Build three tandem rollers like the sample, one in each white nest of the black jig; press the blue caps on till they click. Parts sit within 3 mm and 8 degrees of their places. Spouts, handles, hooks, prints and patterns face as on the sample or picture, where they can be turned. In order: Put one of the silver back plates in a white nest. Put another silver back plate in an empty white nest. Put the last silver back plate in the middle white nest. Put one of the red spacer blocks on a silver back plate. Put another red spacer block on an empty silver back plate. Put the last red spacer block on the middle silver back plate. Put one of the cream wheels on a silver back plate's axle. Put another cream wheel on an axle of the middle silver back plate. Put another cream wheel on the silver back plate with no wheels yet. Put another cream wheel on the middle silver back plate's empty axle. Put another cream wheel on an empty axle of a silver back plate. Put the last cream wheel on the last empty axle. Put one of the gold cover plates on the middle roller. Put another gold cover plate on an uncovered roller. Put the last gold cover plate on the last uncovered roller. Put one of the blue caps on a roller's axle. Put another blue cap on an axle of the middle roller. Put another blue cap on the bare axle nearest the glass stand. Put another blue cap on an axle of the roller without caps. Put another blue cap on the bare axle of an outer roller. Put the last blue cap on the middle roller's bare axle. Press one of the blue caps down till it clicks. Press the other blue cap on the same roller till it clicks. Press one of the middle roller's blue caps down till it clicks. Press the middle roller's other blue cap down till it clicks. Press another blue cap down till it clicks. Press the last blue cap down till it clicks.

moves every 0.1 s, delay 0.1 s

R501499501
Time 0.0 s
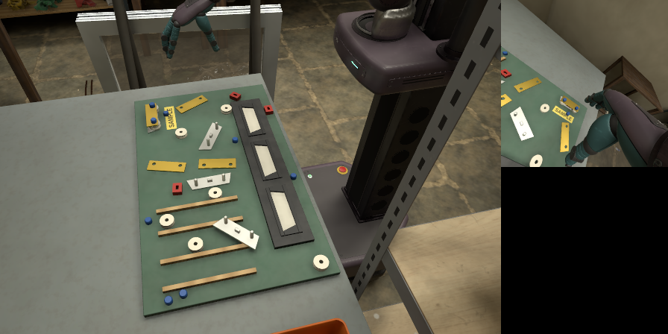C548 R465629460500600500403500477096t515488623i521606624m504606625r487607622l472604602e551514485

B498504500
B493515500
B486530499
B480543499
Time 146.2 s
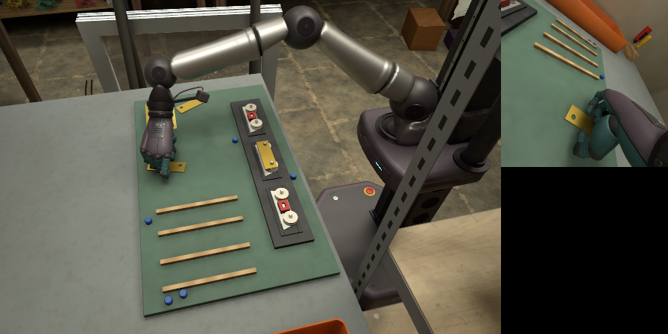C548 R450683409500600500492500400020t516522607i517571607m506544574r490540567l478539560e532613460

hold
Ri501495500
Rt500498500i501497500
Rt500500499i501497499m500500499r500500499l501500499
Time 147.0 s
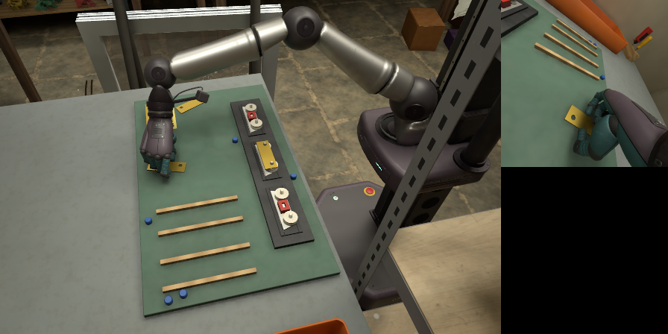C548 R450683408500600500493500400016t517525606i517568607m506544573r490540565l479539559e532614459

R503488499t500505498i501494498m500500497r500500497
R509479496500504501500t500506498i501493498m500500497r500500497l500500498
R518470491500508501500t500507497i501493497m500500497r500500497l501501498
R529467486500514501500
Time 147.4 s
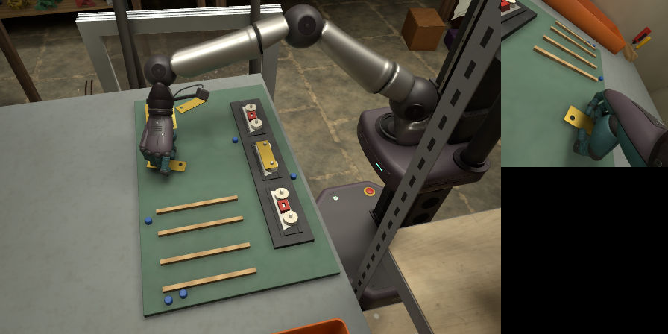C548 R451680408500600500492500400015t517525607i517568608m506544569r490540561l479539555e533612460

R539473481500519500500m500500497r500501497l501501498
R546483477500523500500
R550492475500525500500m500500497l500501498
R552497475500525500500
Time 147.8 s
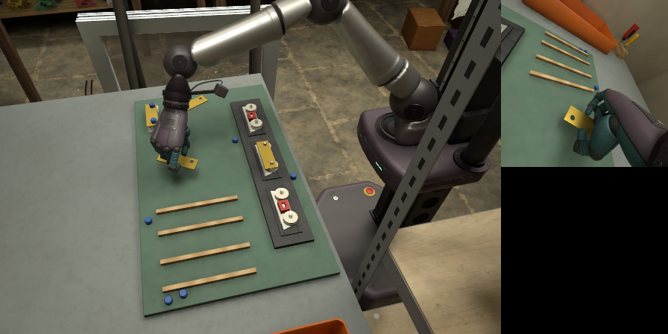C548 R461671403500600500474500403015t517525607i517568608m506544565r490541558l479540553e545596460

R553499475499525500500t500507498m500501498r499501499l499501499
R552500475500525500500
R552500475500526500500
R552500475500526500500r500501499
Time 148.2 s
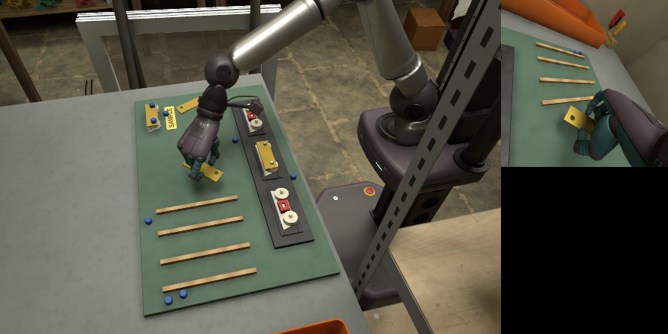C548 R477671394500600500448500414016t517525607i517568608m506545563r490541557l478541551e561581455

R552500476500525500500
R551499476500525500500
R550499476500525500500
R549498476499524500500
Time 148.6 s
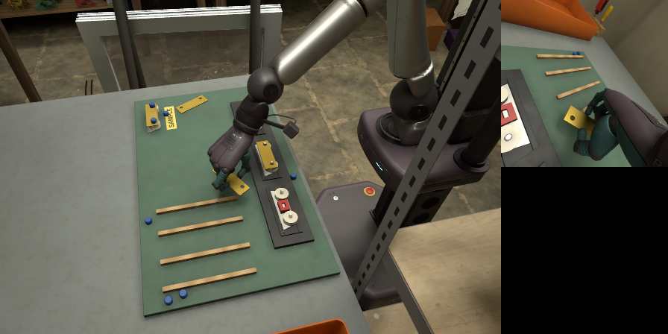C548 R494671386500600501427501432016t517525607i517567608m506545563r490542556l478541551e577572444

R548498477499523500500e544491477
R546498478499523500500e538493483
R544498478499522500500e532496488
R541499479500521500500e525497491
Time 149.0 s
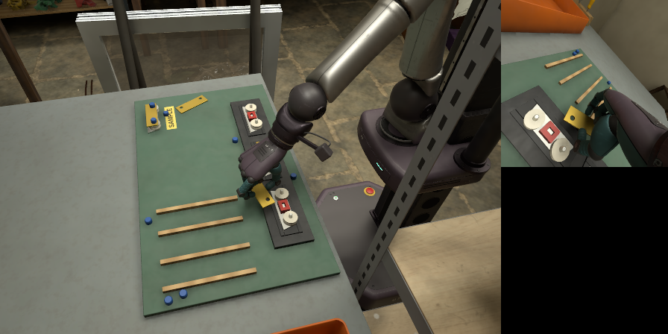C548 R507671380500600501413500450016t517525607i517567608m506545563r490542556l478541551e592569436

R533502484500517500500
R523504489500512501500
R513504494
R506502498500503500500
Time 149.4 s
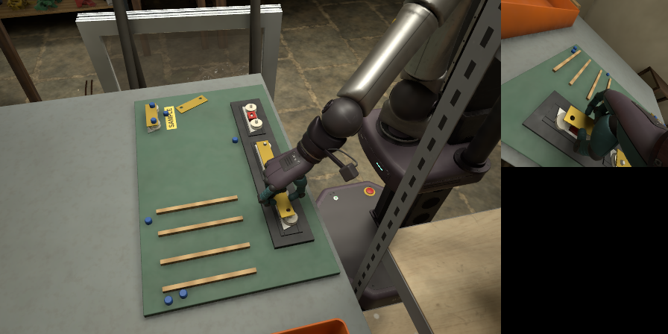C548 R520671373500600501404500471016t517525607i517567608m506545563r490542556l478541551e598568433

hold
hold
hold
R500500501496501498500
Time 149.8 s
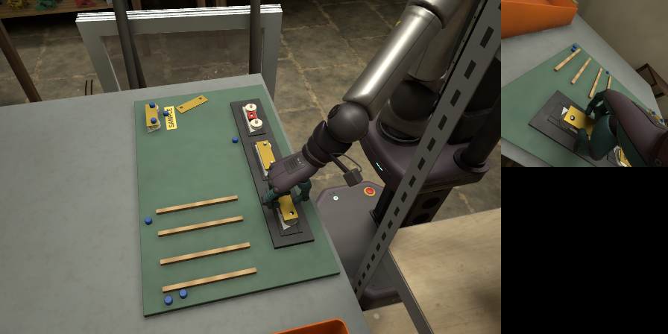C548 R521672372500600501403500474016t517525607i517567608m506545563r490542556l478541551e598568433

R500501502490503496500
R499502503488503496500
R499502502490502497500
R500503502
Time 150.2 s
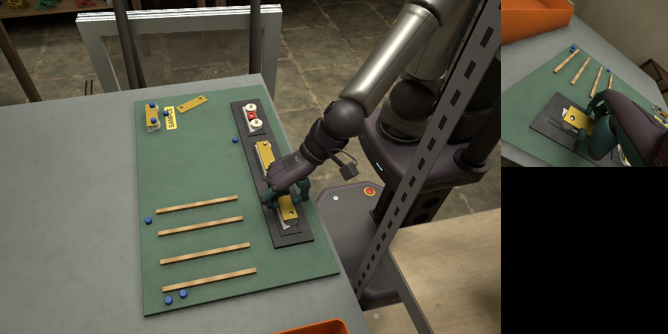C548 R521673372503600492403501476016t517525607i517567608m506545563r490542556l478541551e598568434

R501503501
R501504501
R501504501
R500505501
